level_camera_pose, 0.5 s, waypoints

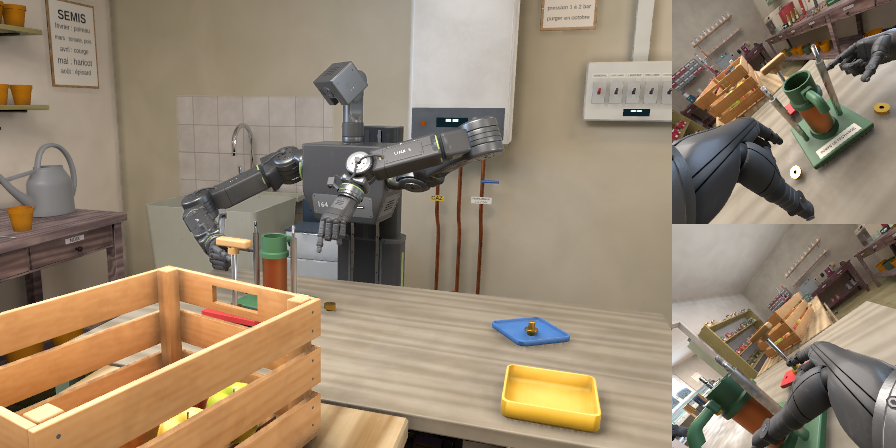R -222 346 1359, 88 7 -47, -47 0 -88, 60, tips 13 -10 103, 13 88 104, 5 36 62, -8 34 55, -18 33 50. L -13 322 1361, -9 99 5, 51 1 86, 54, tips 13 6 104, 13 -85 105, 5 -37 62, -8 -34 55, -18 -33 50. Base. Camera 1302, 0 20 98, 100 -1 0
R444586590588507453453500412060t500500500i500500500m500500500r500500500l500500500 L497580590491599505551501586054t500500500i500500500m500500500r500500500l500500500 B500500500

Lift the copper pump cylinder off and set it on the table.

R444586590588507453453500412077t501500500i504501500m498541543r498531546l498520537 L497580590491599505551501586055m500500499r500500499l499500500
